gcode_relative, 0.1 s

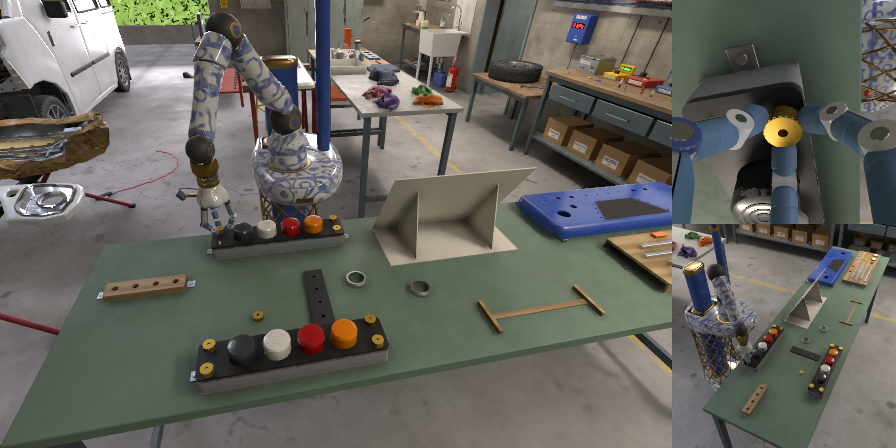R 356 -235 67, 3 5 -100, -76 65 1, 20, tips 0 -20 146, 16 9 146, -13 8 146. Base. Camera 1300 -69 700, -81 16 -57, 19 98 1

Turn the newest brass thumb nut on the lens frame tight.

G91 G1 X0.0 Y0.1 Z-0.7 A0.0 B0.0 C-2.0 S5.1
